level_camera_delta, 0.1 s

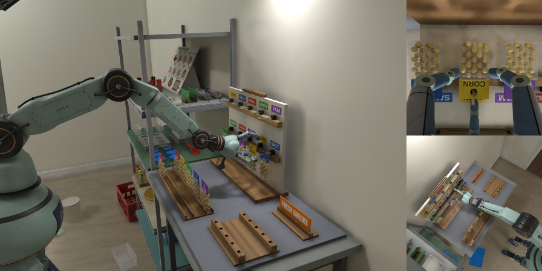R 182 468 1177, 86 38 34, -14 -46 88, 74, tips 0 -38 147, 32 19 147, -51 30 147. Base. Camera 636, -1 31 95, 100 4 0

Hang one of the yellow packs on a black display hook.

R500499500500500500485t500505499i495494498m500500500
